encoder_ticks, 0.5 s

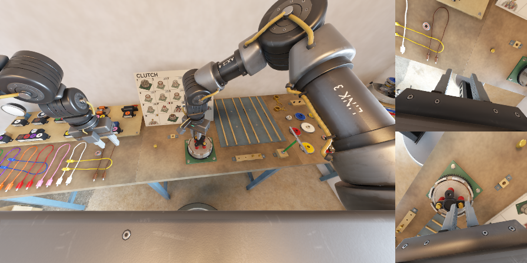R joints 109 -8 -128 96 -49 14 -139, 475 7 113, 0 0 -100, 47 88 0, 19. L joints 118 55 -120 135 -74 7 0, 386 345 194, 0 0 -100, 22 -98 0, 43. Torso joints 757. Base. Head 0 54. Camera 123 0 639, 58 0 -81, 0 -100 0
3283,1955,596,3139,1496,2211,470,19,3391,2668,684,3586,1203,2123,2050,43,757,0,0,2048,2047,2666

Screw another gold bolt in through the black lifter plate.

3222,1991,695,3124,1376,2169,1057,0,3391,2670,684,3586,1203,2122,2048,43,757,0,0,2048,2047,2666
